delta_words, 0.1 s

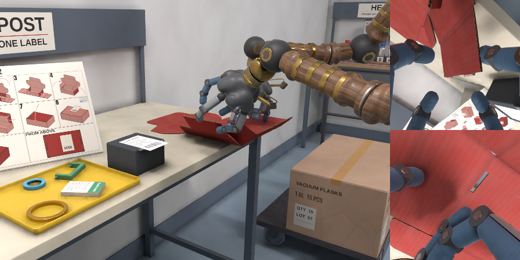R 227 399 1428, 4 100 5, -76 6 -65, 174, tips 0 -66 177, -25 0 112, -5 128 169, 17 0 147. L 54 290 1125, -53 67 52, 48 74 -47, 81, tips 0 51 179, 50 0 179, 0 -50 179, -50 0 179. Base. Camera 1264, 0 29 96, 100 0 0

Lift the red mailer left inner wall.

R right 3 down 9 tipaway 1 tipright 2 close 15t500500500i500500501m500487507r504500495 L right 14 up 23 away 19 close 2t500499500i500500500m500500500r500500500 B500500500
